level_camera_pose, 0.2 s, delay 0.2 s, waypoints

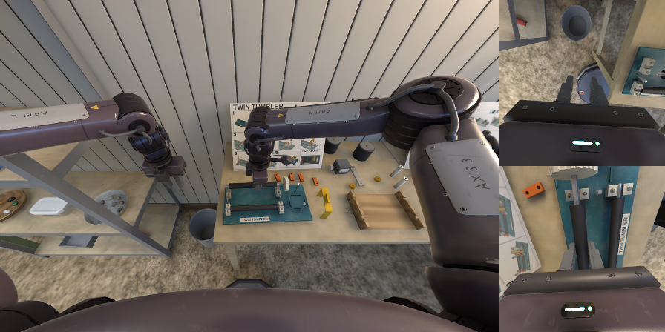R 33 533 352, 0 100 0, 5 0 -100, 21. L -257 489 324, 0 100 0, 100 0 4, 30. Base. Head 0 50. Camera 625, 0 77 64, 100 0 0
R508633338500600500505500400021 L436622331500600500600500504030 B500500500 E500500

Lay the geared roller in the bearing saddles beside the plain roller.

R508635338500600501505501400000 L436622331501600500600500504030 B500499500
